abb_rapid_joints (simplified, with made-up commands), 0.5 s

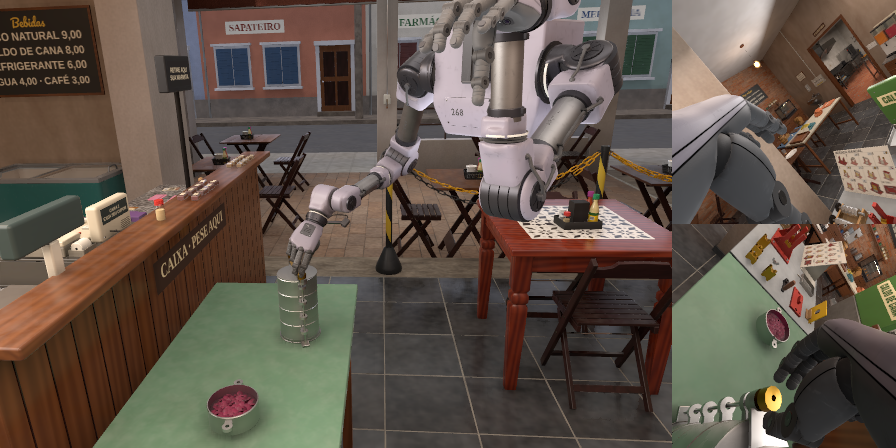R joints -30 32 114 26 -40 -26, 341 -394 1036, 17 -26 -95, 84 55 0, 32, tips 15 24 124, 22 70 126, 5 71 125, -11 40 66, -27 38 59. L joints 52 3 126 0 -106 0, 566 291 1588, 57 5 -82, -82 -2 -57, 96, tips 15 12 123, 26 -105 124, 5 -106 125, -16 -106 122, -40 -102 103. Torso joints 748. Base. Camera 1082 676 1601, -60 -74 -31, -77 64 -3
T_ROB_R: MoveAbsJ [-30.2,31.5,113.8,26.0,-40.2,-26.4], v10, fine, tool0;
T_ROB_R: g_MoveTo 31.6;
T_ROB_R: Set_thumb [14.7,23.7,124.4];
T_ROB_R: Set_index [22.5,69.6,125.6];
T_ROB_R: Set_middle [5.0,71.0,125.1];
T_ROB_R: Set_ring [-11.3,40.0,66.1];
T_ROB_R: Set_little [-27.1,37.7,59.3];
T_ROB_L: MoveAbsJ [51.6,3.0,126.0,0.1,-106.1,0.2], v10, fine, tool0;
T_ROB_L: g_MoveTo 96.0;
T_ROB_L: Set_thumb [15.0,12.0,123.1];
T_ROB_L: Set_index [25.9,-105.4,124.4];
T_ROB_L: Set_middle [5.0,-106.2,125.3];
T_ROB_L: Set_ring [-16.1,-106.4,121.7];
T_ROB_L: Set_little [-39.7,-102.0,103.2];
Set_torso [748.1];
Set_base [0.0,0.0,0.0];

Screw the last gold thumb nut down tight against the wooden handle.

T_ROB_R: MoveAbsJ [-29.2,29.9,111.5,27.2,-39.4,-29.7], v30, fine, tool0;
T_ROB_R: g_MoveTo 28.3;
T_ROB_R: Set_thumb [15.0,26.0,124.5];
T_ROB_R: Set_index [22.3,67.8,125.1];
T_ROB_R: Set_middle [5.0,68.8,125.6];
T_ROB_R: Set_ring [-11.3,40.2,66.1];
T_ROB_R: Set_little [-27.1,37.7,60.0];
